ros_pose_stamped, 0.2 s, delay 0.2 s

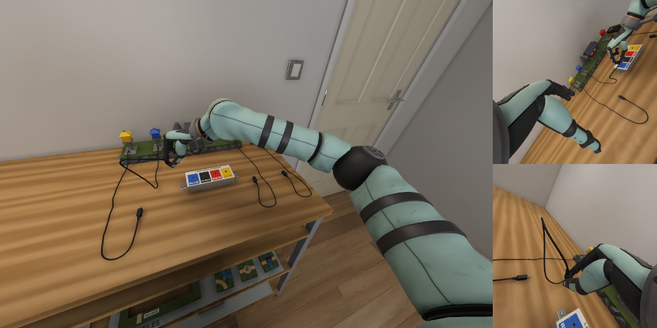R 599 64 142, -3 39 -92, 67 69 27, 1, tips 13 30 104, 13 49 106, 6 38 53. L 456 271 311, 0 0 -100, -99 16 0, 81, tips 13 10 103, 18 -89 104, 3 -90 105. Base. Camera 210 -24 408, 77 -24 -59, -26 -96 6
right_pose: {position: {x: 0.5990, y: 0.0642, z: 0.1416}, orientation: {x: -0.350, y: -0.915, z: -0.182, w: 0.087}}
right_gripper: {position: 0.0012}
right_thumb: {thumb_x: 0.0129, thumb_y: 0.0296, thumb_z: 0.1041}
right_index: {index_x: 0.0131, index_y: 0.0489, index_z: 0.1063}
right_middle: {middle_x: 0.0055, middle_y: 0.0379, middle_z: 0.0526}
left_pose: {position: {x: 0.4563, y: 0.2712, z: 0.3112}, orientation: {x: 0.647, y: -0.763, z: 0.001, w: 0.001}}
left_gripper: {position: 0.0806}
left_thumb: {thumb_x: 0.0127, thumb_y: 0.0103, thumb_z: 0.1033}
left_index: {index_x: 0.0178, index_y: -0.0890, index_z: 0.1043}
left_middle: {middle_x: 0.0034, middle_y: -0.0895, middle_z: 0.1052}
base: {forward: 0.0000, left: 0.0000, turn_left: 0.000}

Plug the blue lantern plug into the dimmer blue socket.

right_pose: {position: {x: 0.6288, y: 0.0392, z: 0.1405}, orientation: {x: -0.429, y: -0.856, z: -0.218, w: 0.190}}
right_gripper: {position: 0.0000}
right_thumb: {thumb_x: 0.0141, thumb_y: 0.0415, thumb_z: 0.1001}
right_index: {index_x: 0.0153, index_y: 0.0353, index_z: 0.1015}
right_middle: {middle_x: 0.0055, middle_y: 0.0374, middle_z: 0.0527}
left_pose: {position: {x: 0.4564, y: 0.2711, z: 0.3111}, orientation: {x: 0.647, y: -0.763, z: 0.001, w: 0.000}}
base: {forward: 0.0000, left: -0.0002, turn_left: 0.000}
